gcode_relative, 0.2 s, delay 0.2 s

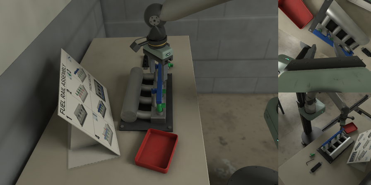R 581 -28 217, -1 -1 -100, 67 -75 0, 60. Camera 542 707 729, 12 -77 -63, -99 -10 -8

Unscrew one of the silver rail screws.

G4 P0
